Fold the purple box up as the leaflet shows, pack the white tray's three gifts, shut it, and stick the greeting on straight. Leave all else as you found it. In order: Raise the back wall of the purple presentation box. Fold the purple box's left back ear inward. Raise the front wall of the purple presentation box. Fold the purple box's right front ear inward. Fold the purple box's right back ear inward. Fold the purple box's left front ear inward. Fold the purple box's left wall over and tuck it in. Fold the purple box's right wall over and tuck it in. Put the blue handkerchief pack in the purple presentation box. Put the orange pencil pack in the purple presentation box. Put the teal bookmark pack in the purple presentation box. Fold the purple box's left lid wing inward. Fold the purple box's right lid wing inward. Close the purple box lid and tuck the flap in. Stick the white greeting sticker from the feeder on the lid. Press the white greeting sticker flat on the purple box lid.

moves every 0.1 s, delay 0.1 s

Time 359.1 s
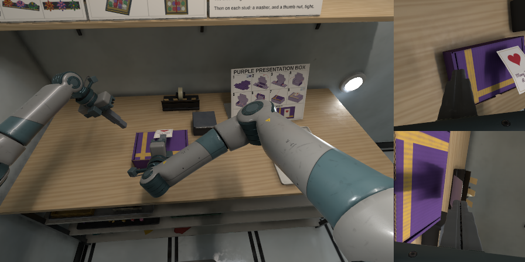C549 R467653375494537593497407537000e544592336 L424653390542590510591458503000e374598301

R502513498 L540508501
R502518497 L556512503
R502520496 L564513503
R502521493 L567514504
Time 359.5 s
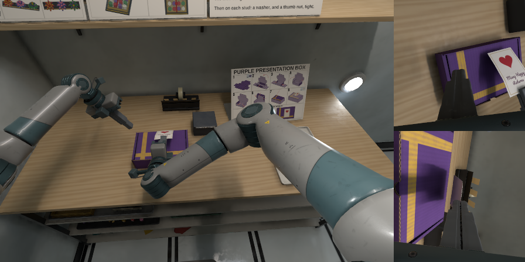C549 R468656375494537593497407537000e544594335 L432656391542590510591458503000e378600303

R502520491 L567514503
R501520489 L566514503
R501520489e497512493 L563516503
R502520491e495512493 L551523502
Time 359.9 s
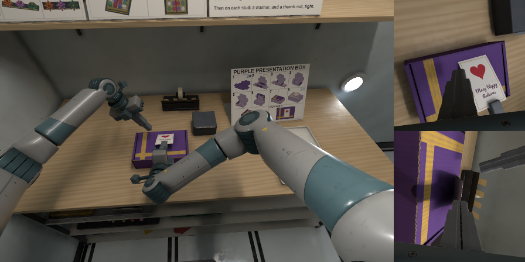C549 R467663372494537593497407537000e543599333 L452660392541590510591458502000e388605308

R502520492e496511493 L536529501
R502515494 L520525500
hold
hold
